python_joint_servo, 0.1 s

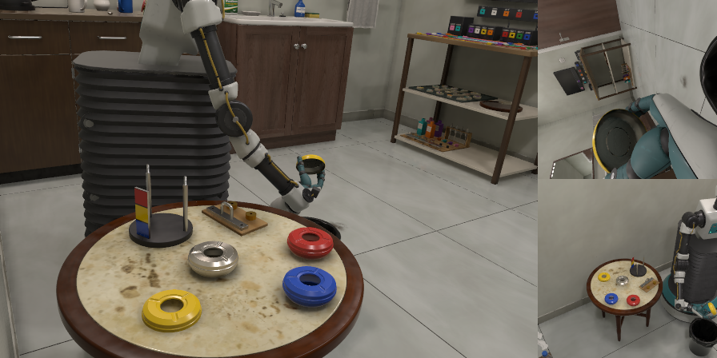R joints 28 11 33 128 -77 6, 468 -88 491, 16 79 59, 79 25 -56, 91, tips 14 -6 124, 24 100 126, 6 99 126, -10 43 56, -22 42 50. Torso joints 138. Base. Camera 8 -1468 1030, 21 90 -38, 98 -20 6
arm.servo_j([0.496, 0.185, 0.573, 2.230, -1.349, 0.098])
arm.gripper.move(0.091)
arm.move_thumb(0.014, -0.006, 0.124)
arm.move_index(0.024, 0.100, 0.126)
arm.move_middle(0.006, 0.099, 0.126)
arm.move_ring(-0.010, 0.043, 0.056)
arm.move_little(-0.022, 0.042, 0.050)
torso.move(0.138)
base.move(0.000, 0.000, 0.000)

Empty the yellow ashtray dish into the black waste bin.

arm.servo_j([0.483, 0.208, 0.654, 2.168, -1.323, 0.116])
arm.gripper.move(0.076)
arm.move_thumb(0.016, 0.016, 0.126)
arm.move_index(0.022, 0.085, 0.128)
arm.move_middle(0.006, 0.089, 0.126)
arm.move_ring(-0.010, 0.042, 0.056)
arm.move_little(-0.022, 0.042, 0.051)
